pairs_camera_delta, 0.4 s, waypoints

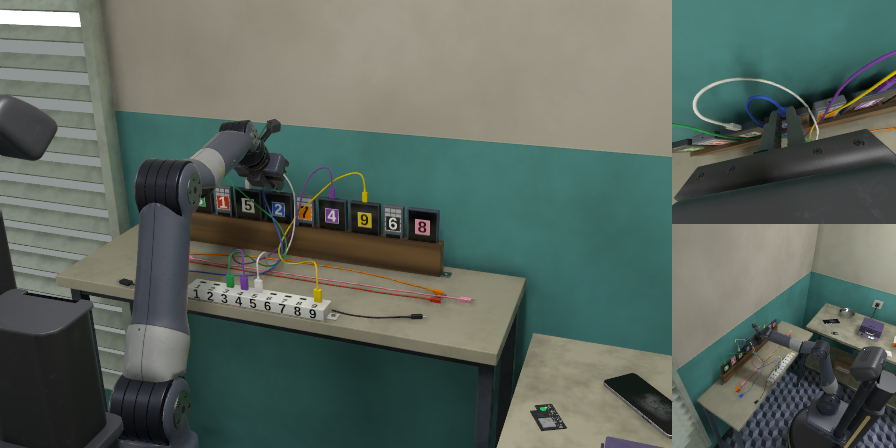R -140 -93 1835, 28 38 88, 93 12 -35, 10. Base. Camera 1639, -2 -92 -38

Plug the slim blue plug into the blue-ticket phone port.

position x=+1 y=+22 z=+11 rotation rx=-2.4 ry=-0.1 rz=+0.5 grip=-10 | base forward=+0 left=+0 turn_left=+0.0
